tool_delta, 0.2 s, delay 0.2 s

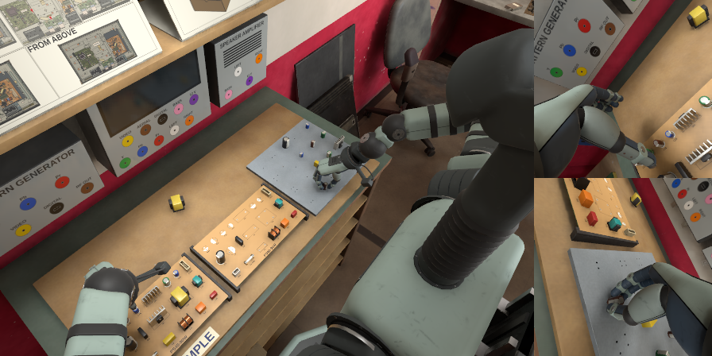R 196 862 672, 0 100 0, -99 0 17, 9, tips 13 27 104, 20 48 105, 5 49 105, -8 34 55. L -288 748 301, 0 100 0, 75 0 -66, 81, tips 13 10 103, 18 -89 104, 3 -89 105, -11 -90 102. Base. Camera 904, 2 78 63, 100 -3 0

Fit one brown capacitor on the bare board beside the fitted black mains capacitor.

R519521462500500500491t501515494i498491496m500492496r500500497 L500500500 B500500500
